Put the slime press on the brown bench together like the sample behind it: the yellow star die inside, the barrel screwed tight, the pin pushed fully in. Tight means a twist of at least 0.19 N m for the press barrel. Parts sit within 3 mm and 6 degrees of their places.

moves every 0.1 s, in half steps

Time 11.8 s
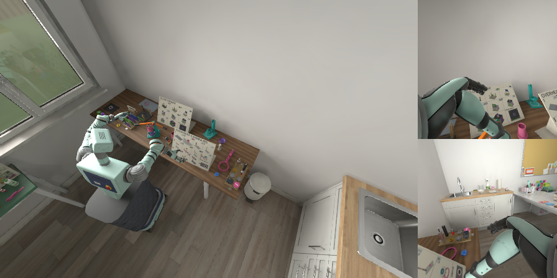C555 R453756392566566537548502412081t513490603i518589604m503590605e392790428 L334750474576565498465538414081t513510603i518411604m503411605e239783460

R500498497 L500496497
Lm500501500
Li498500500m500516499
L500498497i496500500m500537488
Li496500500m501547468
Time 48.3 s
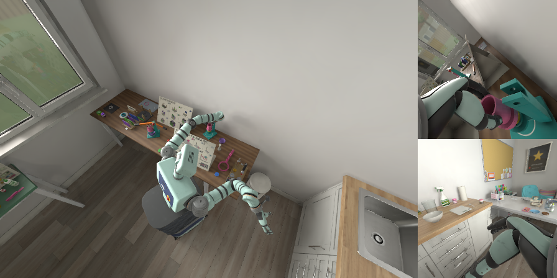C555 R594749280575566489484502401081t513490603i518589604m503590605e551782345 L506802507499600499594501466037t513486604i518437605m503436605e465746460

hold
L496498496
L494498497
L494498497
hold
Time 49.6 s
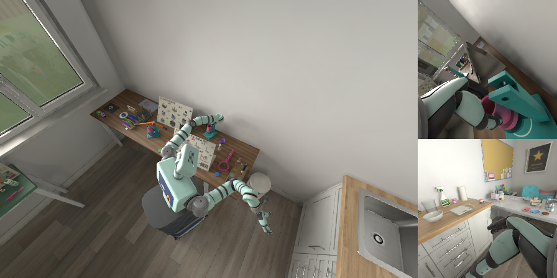C555 R594749280575566489484502401081t513490603i518589604m503590605e551782346 L506808507498600499594501465037t513486604i518437605m503436605e465750461

L496500496503584497500
L496496496501602496500t500486498
L496498496500608497500t499484497i500509498m501506498
L498498496500608500500t498482497i500510498
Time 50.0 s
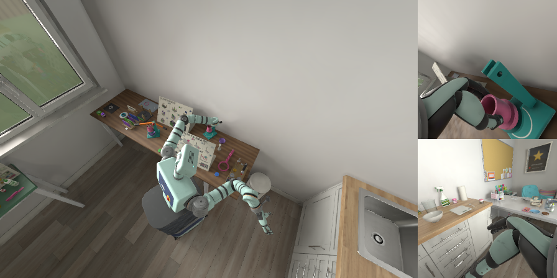C555 R594749280575566489484502401081t513490603i518589604m503590605e551782345 L506809507500600500547500412037t515487604i518437605m503437605e446743468

L498496496500600500500
L497496494499562499500
hold
L497496497500504500500
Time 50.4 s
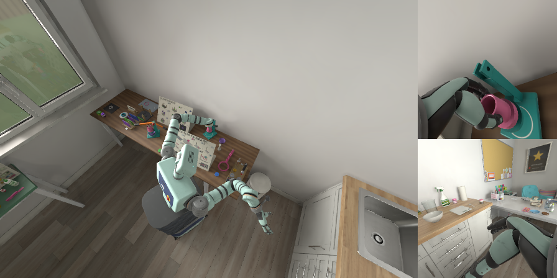C555 R594748280575566489484502401081t513490603i518589604m503590605e551782345 L506809506500600500501500400037t514486605i519437605m504436605e434742471

hold
Lt498488498i499508499m500505499
L496498499500498500500t499496500i500503500m500502500
L493498499500488500500t500501500i500499500m500499500
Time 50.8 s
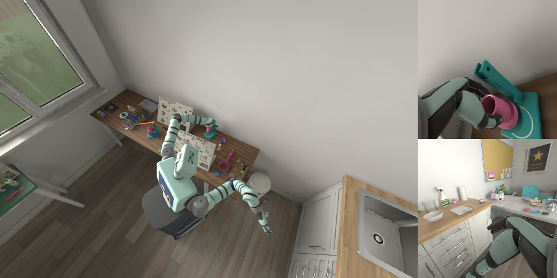C555 R594749280575566489484502401081t513490603i518589604m503590605e551782346 L506809507500600500501500400038t514486605i518436605m504435605e434742471

L494498500500454500500t500501500i500499500m500499500
L496498499500418500500t500501500i500498500m500498500
L499498499500402500500t500501500i500498500m500497500
L500496500500398500500t499499500i499502500m499502500
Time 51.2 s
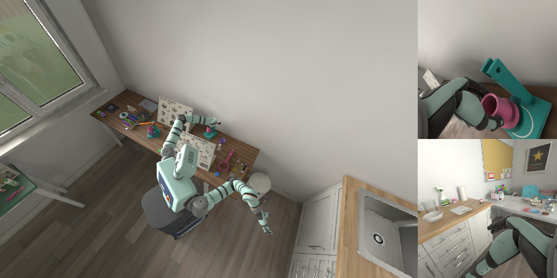C555 R594749280575565489484502401081t513490603i518589604m503590605e551782346 L505809507501600500552499414043t514490605i519434605m504434605e447743468

L500496500501398501500t499492499i499505499
L497496497501406501500t500485498i499509499m500505499
L497496497500440500500t502481497i499510498m500505499
L497496497500486500500i499510498
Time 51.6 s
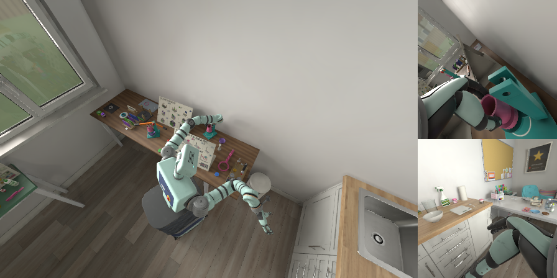C555 R594749280575566489484502401081t513490603i518589604m503590605e551782346 L506809507500600500593499463038t511487604i518436605m503436605e463748462

L496496499501540501500i499511498m500505499e474496514
L496496499501584501500t503485497
L496496499500600500500t501486498i500510499m501503500
L499496499499604499500t500486498i500508499
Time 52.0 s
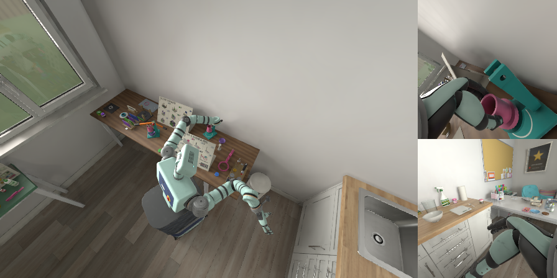C555 R594749280575566489484502401081t513490603i518589604m503590605e551782345 L505809507499600500563500423038t514487604i518437605m503438605e451744467

L499496499499606499500t499487498i500507499m500502499
L497496497500598500500t499491499i500505499m500501499
L497496497501560499500t500497500i500502500m500501500
L497496497500512497500t500501500i499500500m500500501
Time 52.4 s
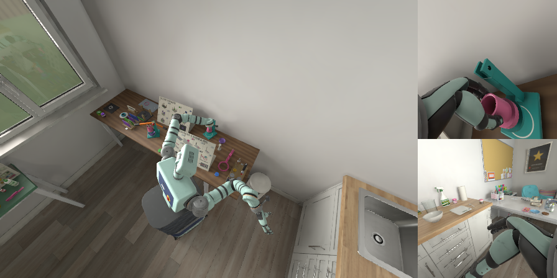C555 R594748280575565489484502401081t513490603i518589604m503590605e551782345 L505809507500600501503501400039t514487605i518436605m503437605e435743471

L499496499499458499500t500502500i500499500m500499500
L499496499500418500500t499502500i500499500m500498500
L501496499500404500500t500502500i500498500m500497500
L501496499500400500500t499498500i500501500m500501500
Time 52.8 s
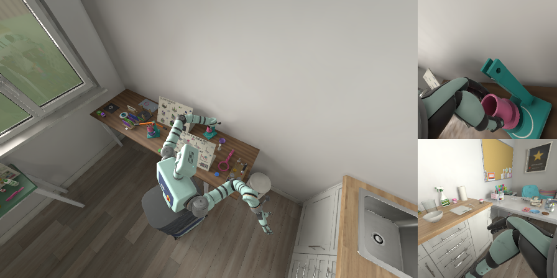C555 R594749280575566489484502401081t513490603i518589604m503590605e551782346 L505809507501600500552499414043t513491605i518434606m503435605e447744469

L497496497501398501500t500493499i500505499m500503499
L497498497501404501500t500487499i500509499m500505499
L497498497500440500500t501481497i499511498m500506499
L497496497500486500500t503482497
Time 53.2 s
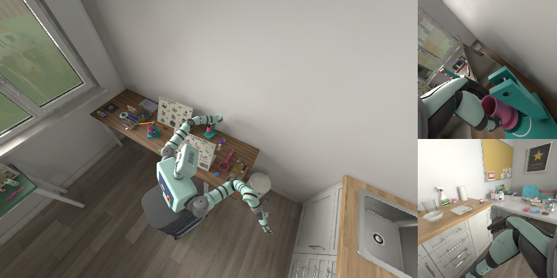C555 R594749280575566489484502401081t513490603i518589604m503590605e551782346 L505809507500600500593499463038t511488604i518437605m503437605e463749463

L496498499501540501500i499511498m500506499
L497498500501582501500t503485498i500509499
L497496500500600500500t501487498i500508499m501504499
L499496499499604499500t500488499i500507499
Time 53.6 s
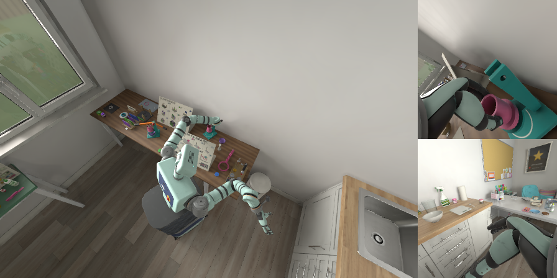C555 R594749280575566489484502401081t513490603i518589604m503590605e551782345 L505809507499600500563501422037t513488604i518437606m503438605e451744467

L499498499499606499500t499490499i500506499m501503499e409498526
L499496499500598500500t499493499i500504499m500502499
L498496496500558500500t500498500i500502500m500501500
L498496496499510499500t500501500i499500500m499500500
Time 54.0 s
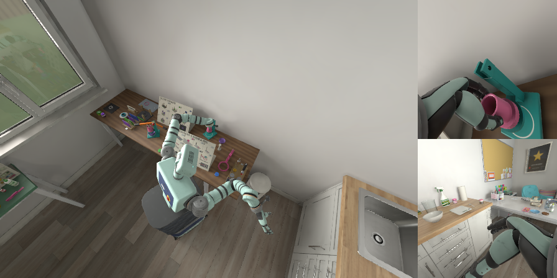C555 R594748280575565489484502401081t513490603i518589604m503590605e551782345 L505809507499600500504500400039t514488605i518436605m503437605e435743471

L499496499499460499500i500499500m500499500
L499496499501420499500t499502500i500499500m500498500
L500496497501402499500t500502500i500498500m500497500
L499498499500398500500t500498500i500501500m500501500
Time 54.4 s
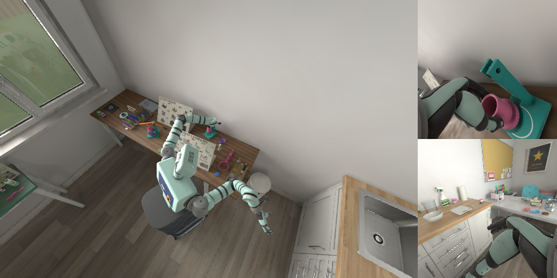C555 R594749280575566489484502401081t513490603i518589604m503590605e551782346 L505809507501600500552499414043t513491605i518435606m503435605e447744469

L499498499500398503500t500491499i500506499m500503499
L497496497501406501500t501484498i500510498m501506499
L498496496501442501500t502481497i500511498m500506499
L497496497500484500500i499509498
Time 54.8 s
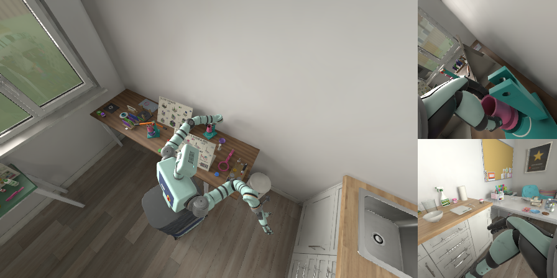C555 R594749280575566489484502401081t513490603i518589604m503590605e551782346 L505809507500600500593500462038t512488604i518438605m503437605e463749463

L496496499500538500500i499510498m500507498
L497496497500584500500t502486498i499509499m500506499
L497496497501602499500t501487498i500508499m501505499
L499496499501604499500t499488498i500507499m501504499
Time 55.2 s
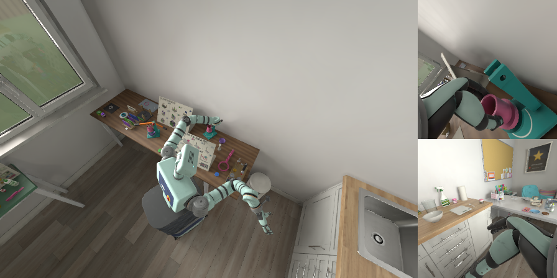C555 R594749280575566489484502401081t513490603i518589604m503590605e551782345 L505809507500600500563500422038t514488604i518437605m503438605e451744467

L499496499500606500500t498489499i500506499
L499496499500598500500t498492499i500504499m500503499
L497496497499558499500t500497500i500502500m500501500
L497496497499510499500t501500500i500499500m499500500
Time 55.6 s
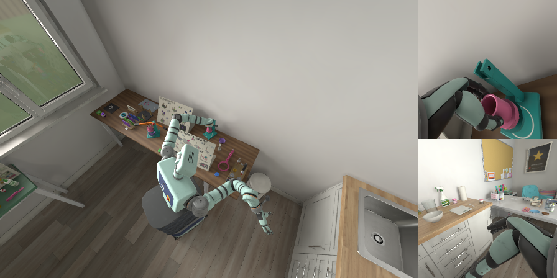C555 R594748280575565489484502401081t513490603i518589604m503590605e551782345 L505809507500600500503500400039t514488605i518437605m503437605e435742471

L499496499500458500500t500501500m500499500
L499496499500418500500t500502500i500498500m500498500
L500496497500402500500t500502500i500498500m500497500
L500496497500400500500t499498500i500501500m500501500
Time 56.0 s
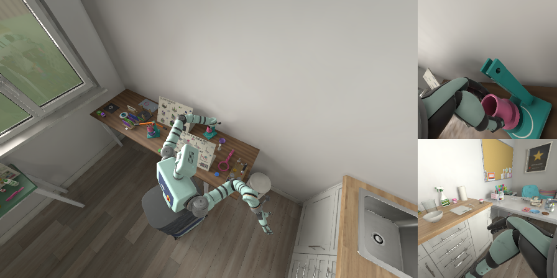C555 R594749280575566489484502401081t513490603i518589604m503590605e551782346 L505809507500600499552499415043t514491605i518435606m503435605e447743468

L499496499501400501500t499491499i499506499m500504499
L497496497501406501500t500484498i499510498m500506499
L498496496500440500500t501481497i499511498m500506499
L498496496500486500500i500509498
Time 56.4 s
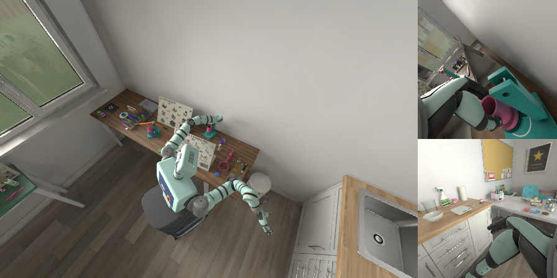C555 R594749280575566489484502401081t513490603i518589604m503590605e551782346 L505809507500600499593499463038t512487604i518438605m503437605e463748462

L497496497501540501500t502485498m501506499e474496514
L496498499503582500500t502487498
L497498500501600499500t500488499i499508499m501505499
L499496499500604500500t500489499i499506499m500504499
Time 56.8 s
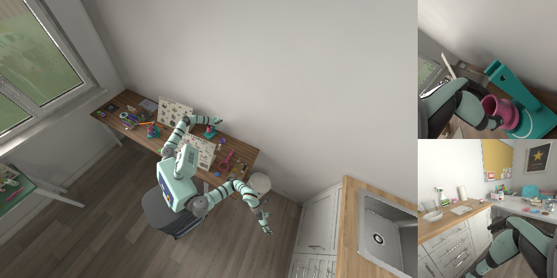C555 R594749280575566489484502401081t513490603i518589604m503590605e551782345 L505809507500600501563500422037t514488604i518438605m504438605e450744468

L499496499500606500500t499490499m500503499
L500498497499598499500t499493499i500504499m500502499
L498496496499558499500t499498500i500501500m500501500
L497496497500510500500t500501500i501500500m501500500
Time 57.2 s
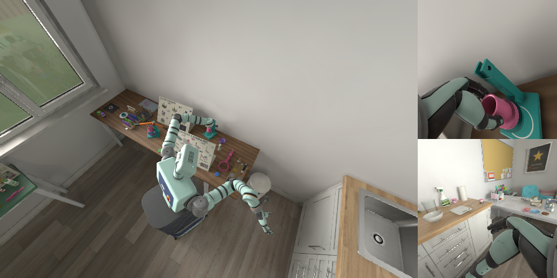C555 R593748280575565489484502401081t513490603i518589604m503590605e551782345 L506809507500600500503500400039t514488605i518436605m503437605e435743471

L499498499500458500500t499502500i500499500m500499500
L499496499500418500500t499502500i500499500m500498500
L499496499500402500500t500502500i499498500m500497500
L499496499500398500500t500498500i499500500m500501500
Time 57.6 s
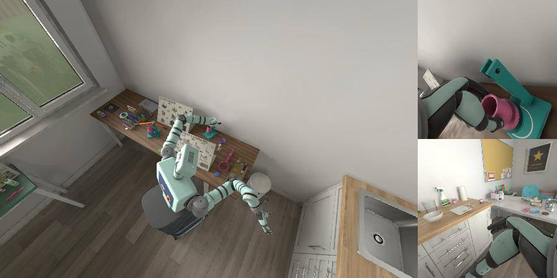C555 R594749280575566489484502401081t513490603i518589604m503590605e551782346 L505809507500600500552500414043t513491605i518435605m503435605e447744469

L497498497500400500500t500493500i500503500m500503500
L497498497501406501500t500487499i500507499m500505499
L498496496501440501500t501482497i500510498m500506498
L500496497500484500500t502482497i500509498
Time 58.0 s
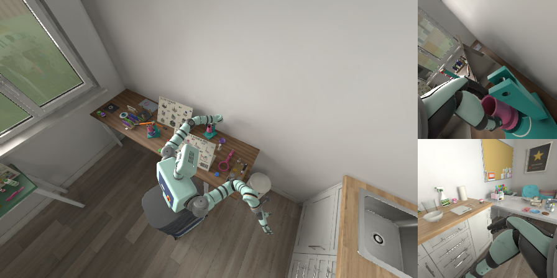C555 R594749280575566489484502401081t513490603i518589604m503590605e551782346 L505809507500600500593500463038t511487605i518437605m503437605e463749463

L497496500500540500500t503484497i499511498m500507498
L496496499501584501500t503487498i499509499
L496496499501602499500t502488498m501506499
L499496499499604499500t500488498i500507499m501504499
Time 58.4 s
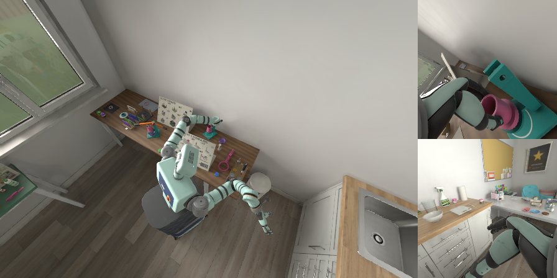C555 R594749280575566489484502401081t513490603i518589604m503590605e551782345 L505809507500600500563500422037t514488605i517437605m503438605e451744467

L499496499500604500500t499489499
L500496497500598500500t498490499i500506499m500503500
L498496496499562499500t498491499i500505499
L497496497500522497500
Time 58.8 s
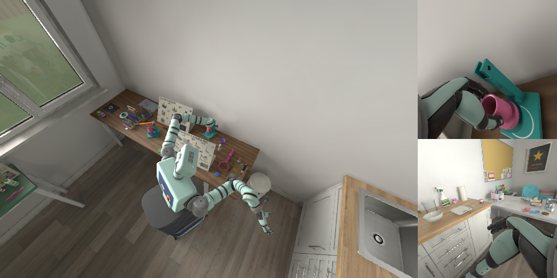C555 R594748280575565489484502401081t513490603i518589604m503590605e551782345 L506809507500600500503500400038t514488605i518437605m503438606e435742471

Lt498493499i500505499
L498496496500502500500m501502499
Lt498494499i500504499
L497496497500500500500t498495500i500503500
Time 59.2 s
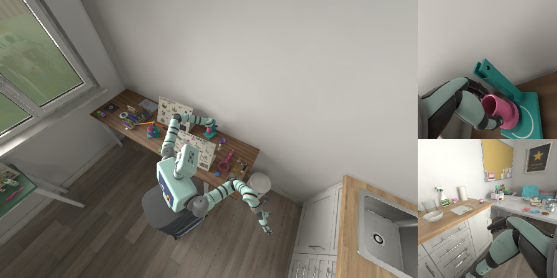C555 R594749280575566489484502401081t513490603i518589604m503590605e551782346 L506809507500600500501500400038t514488604i518436605m504437605e434742471

L499496499500498500500t499499500i500501500m500501500
L499496499500490500500t500501500i499500500m499500500
L497496497500454500500t500501500i500499500m499499500
L499496499500416500500t500502500i500498500m499498500
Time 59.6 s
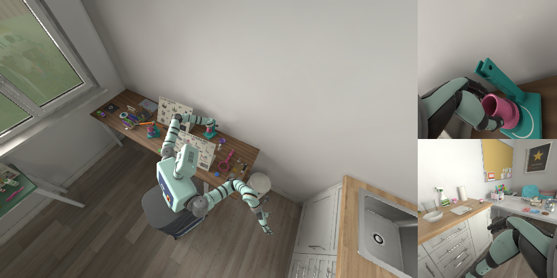C555 R593748280575565489484502401081t513490603i518589604m503590605e551782345 L505809507500600500517500401041t514490605i518436605m503437606e438742470

L501496499500400500500t501502500i500497500m500497500
L500496497501398501500t499498500i499500500m501501500
L499496499501398501500t499493500i500504500m501503500
L497496497501404501500t500487499i500508499m500505499
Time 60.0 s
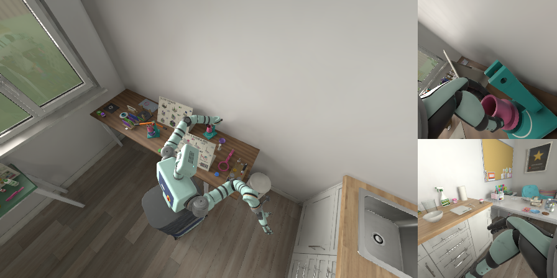C555 R594749280575566489484502401081t513490603i518589604m503590605e551782346 L505809507500600500581500442042t512490605i518435605m504437606e457746465

L498496496500440500500t501482497i500511498m500506498
L497496497500484500500t502483497m500506498
L497496497501540501500i499510498m500508498
L497496497503584500500t501491499i500506499m500506499e432478530
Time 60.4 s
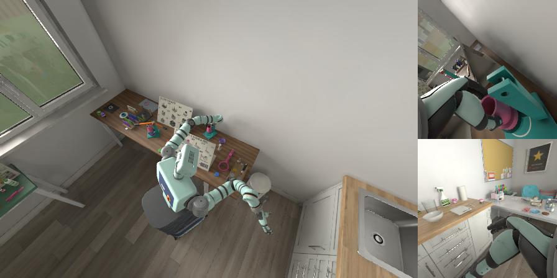C555 R594749280575566489484502401081t513490603i518589604m503590605e551782346 L506809507500600500588500453037t513487604i518437605m503437605e461747463

L497496497501602499500
L499496499500606500500t499490499
L499496499500606500500
L498496496499598499500t499492499i500504499m500503499
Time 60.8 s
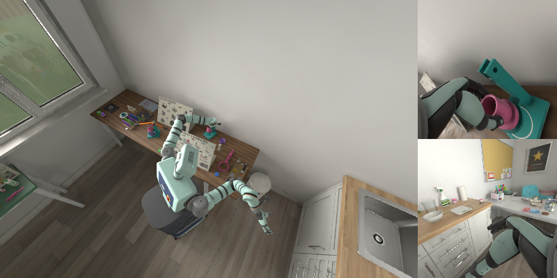C555 R594749280575566489484502401081t513490603i518589604m503590605e551782345 L506809507500600501528501404038t514488605i518438605m503438605e441743470

L498496496499560499500t500497500i500501500m500501500
L497496497500512500500t500501500i499500500m500499500
L499496499500458500500t500502500i500499500m500499500
L499496499500416500500t499502500i500499500m500498500
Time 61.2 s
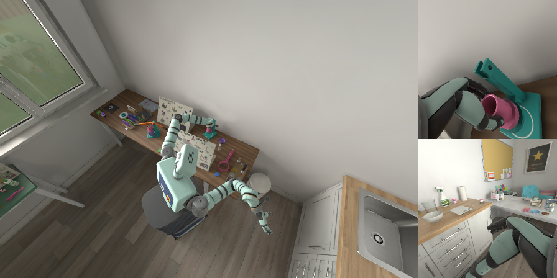C555 R593748280575565489484502401081t513490603i518589604m503590605e551782345 L505809507500600500517500401041t514490605i518436605m503436606e438743471

L499496499500400500500t500502500i500498500m500497500
L499496499500396500500t499498500i499500500m500501500
L499498499500396500500t499491499i500504500m500504499
L497498497501404501500t500485498i500508499m500506498
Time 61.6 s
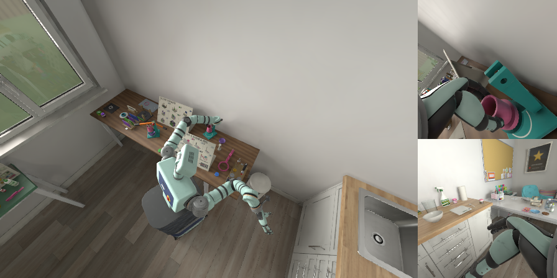C555 R594749280575566489484502401081t513490603i518589604m503590605e551782346 L505809507501600499581499442041t513490605i518436605m503436605e457746465

L498496496501440501500t501482497i500510498m501506498
L497496497501484501500
L496496499500540500500i499510499m501507499
L496496499500584500500t503486498i499509499m500507499
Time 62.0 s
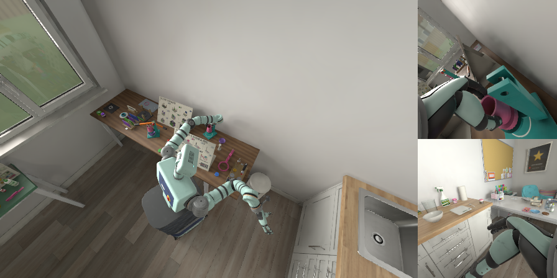C555 R594749280575566489484502401081t513490603i518589604m503590605e551782345 L506809507500600500588500453037t513487604i518437605m504437605e461748464

L497496497501604499500t502487498i499508499
L499498499500608500500t500488499i500507499m500505499e414488530
L499496499500606500500t498490499i500505499m500503499
L500496497499598499500t498493499i500503499m500502499
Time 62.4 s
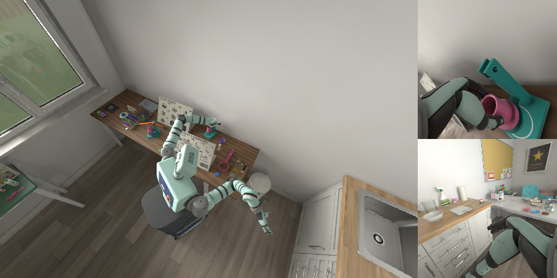C555 R594749280575566489484502401081t513490603i518589604m503590605e551782346 L506809507499600501529501404038t515488605i518438605m503438605e441743470

L498496496499560499500t500497500i500501500m500501500
L497496497500512500500t501500500i499500500m501500500
L499496499500460500500t500501500i500499500m500499500
L499496499499418499500t499502500i500499500m500498500
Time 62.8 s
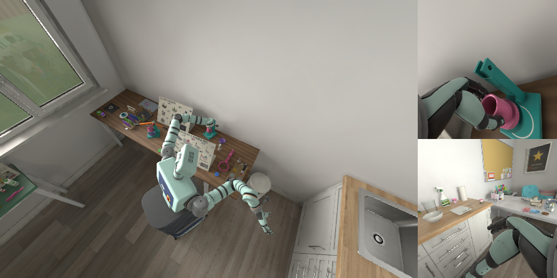C555 R594748280575565489484502401081t513490603i518589604m503590605e551782345 L505809507500600500517500402041t515490605i518436605m503437605e438743471

L499498499501400499500t500502500i500498500m500497500
L499498499501398501500t498498500i500501500m500501500
L499496499501398501500t499491499i500505499m500504499
L500496497500404500500t499484498i500509499m500506499
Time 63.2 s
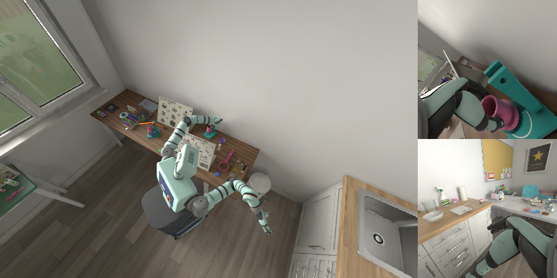C555 R594749280575566489484502401081t513490603i518589604m503590605e551782346 L505809507500600500581500442041t513490605i518437605m503437605e457746465

L498496496500440500500t501481497i500510498m500506498
L497496497501484501500
L497496497501540501500t503485498i499510498m501507498
L497496497500586500500t503487499i499509499m501506499
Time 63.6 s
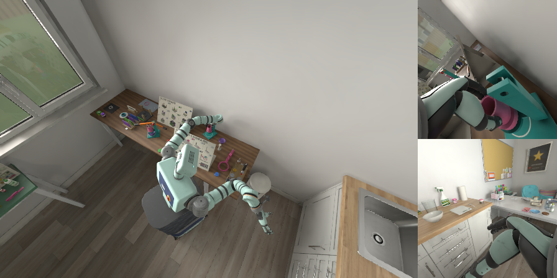C555 R594749280575566489484502401081t513490603i518589604m503590605e551782346 L506809507500600500588500453037t512487604i518438605m503437605e461748464

L497496497501602499500t502488499i499508499
L499498499500606500500t500489498i500507499m500505499
L499498499499606499500t498490499i500505499m500503500
L500498497499598499500t498494499i500504499m500502499
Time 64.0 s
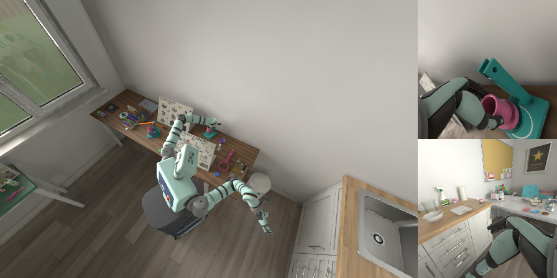C555 R594749280575566489484502401081t513490603i518589604m503590605e551782345 L506810507500600500528500404038t515488605i518438605m503438605e441742470

L498496496500558500500t500498500i500501500m500501500
L497496497500510500500t501501500i499500500m501500500
L499498499499458499500t500502500i500499500m500499500
L499498499500418500500t500502500i500499500m500498500
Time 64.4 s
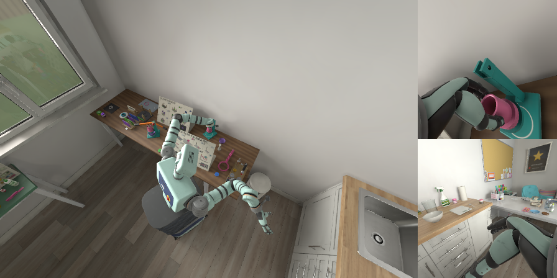C555 R594748280575565489484502401081t513490603i518589604m503590605e551782345 L506810507500600500517500401041t515490605i518436605m503437606e438742470

L499496499500400500500t500502500i500498500m500497500
L499496499500396500500t498498500i500501500m500501500
L499496499501396501500t498491499i500505499m500504499
L498496496501404501500t499484498i500509498m500506498
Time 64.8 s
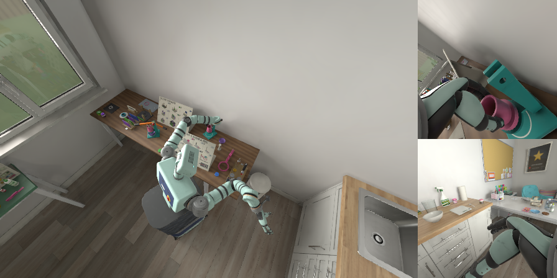C555 R594749280575566489484502401081t513490603i518589604m503590605e551782346 L505810507500600500581499442041t513490605i518436605m503437605e457746465

L498496496501440501500t501481497i500511498m500506498
L497496497501484501500
L497496497500540500500t503484498m501507499e471494514
L497496497500584500500t503486498
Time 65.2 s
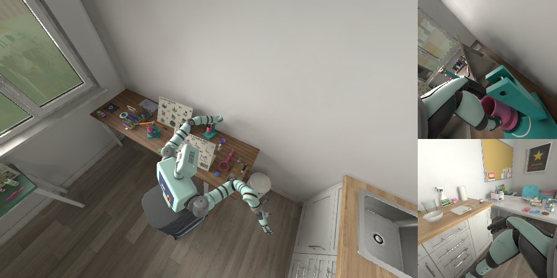C555 R594749280575566489484502401081t513490603i518589604m503590605e551782346 L506810507500600500588500453037t513487604i518437605m503437605e461748464

L496496499501602499500t501487498i499509498m501506499
L499496499500606500500t500488498i499507499m500504499
L500498497500606500500t498489498i499506499m500503499
L500496497499598499500t498493499i500504499m500502499
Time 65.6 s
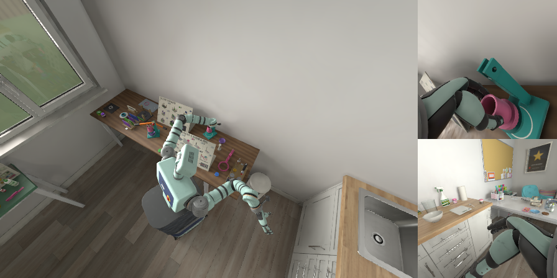C555 R594749280575566489484502401081t513490603i518589604m503590605e551782345 L506810507499600501528501404038t514488604i518437605m503438605e441743470

L497496497499558499500t500498500i500502500m500501500
L496496499499510499500t500501500i500501500m501500500
L499496499500458500500t500502500i500499500m500499500
L499496499500418500500t500502500i500499500m500498500
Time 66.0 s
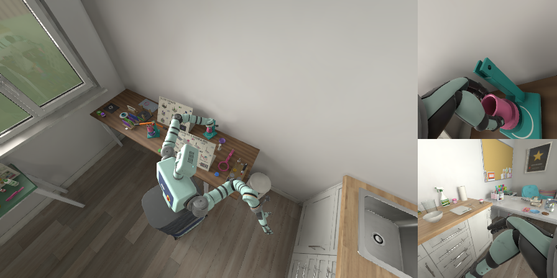C555 R594748280575565489484502401081t513490603i518589604m503590605e551782345 L506810507500600500517500401041t514490604i518436605m504437605e438743471

L499496499500400500500t500502500i500498500m500497500
L499498499500396500500t498498500i500501500m500501500
L499498499501396501500t499491499i499505499m500503499
L497496497501404501500t499484499i499509499m500506499
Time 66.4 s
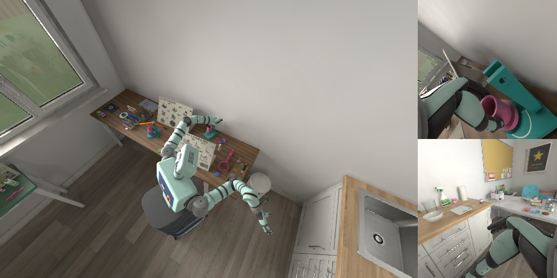C555 R594749280575566489484502401081t513490603i518589604m503590605e551782346 L505810507500600500581500442041t513490604i518437605m503437605e457747465

L498496496501440501500t501481497i499510498m500506498
L498496496500484500500m500506499
L497496497500540500500i500510498m500507498
L497496497501584501500t502487498i500509498
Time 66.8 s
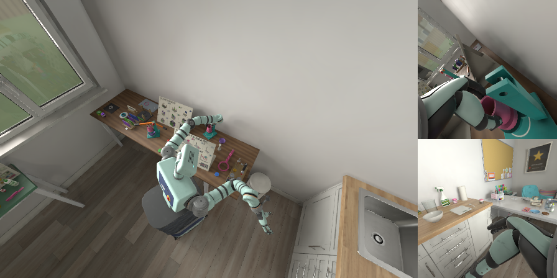C555 R594749280575566489484502401081t513490603i518589604m503590605e551782346 L506810507500600500588500453037t513487604i517438605m503437605e461748463

L497496497501602499500t501488499i500508499m500506499
L497498497499608499500t499489499m501505499e410488531
L499496499499608499500i500507499
L499496499500600500500t497490498i500506499m501504499
